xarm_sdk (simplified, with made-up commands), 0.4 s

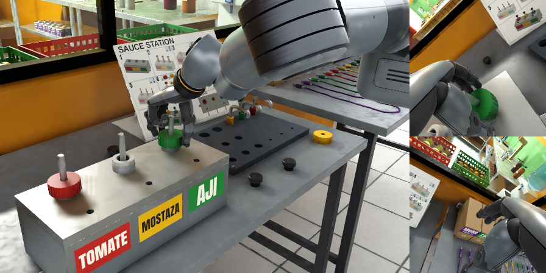R 431 -396 466, -1 0 -100, 90 -43 -1, 96, tips 17 -13 122, 29 106 123, 6 107 125, -18 107 121. L 461 273 156, 2 1 -100, -100 7 -2, 66, tips 17 -5 124, 27 -88 125, 6 -88 125, -13 -40 66. Base. Camera -67 907 543, 51 -74 -43, -82 -58 3
right.set_servo_cartesian([431.5, -395.9, 466.1, -179.6, 0.0, 64.7])
right.set_gripper_position(850)
right.move_thumb(16.9, -12.7, 121.9)
right.move_index(29.1, 106.0, 123.5)
right.move_middle(5.6, 107.0, 124.6)
right.move_ring(-18.0, 106.8, 121.1)
left.set_servo_cartesian([460.5, 273.0, 156.4, -178.9, 0.4, -94.2])
left.set_gripper_position(585)
left.move_thumb(17.2, -5.2, 123.7)
left.move_index(27.3, -87.6, 124.8)
left.move_middle(5.6, -87.7, 124.5)
left.move_ring(-13.1, -39.8, 66.3)
base.move(0.0, 0.0, 0.0)

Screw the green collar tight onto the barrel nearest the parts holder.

right.set_servo_cartesian([431.7, -395.9, 466.1, -179.6, 0.0, 64.7])
left.set_servo_cartesian([461.6, 272.8, 156.8, -178.6, 0.3, -82.4])
left.set_gripper_position(588)
left.move_thumb(17.2, -4.4, 123.7)
left.move_index(27.6, -87.5, 124.7)
left.move_middle(5.6, -87.2, 124.6)
left.move_ring(-13.2, -40.2, 66.1)
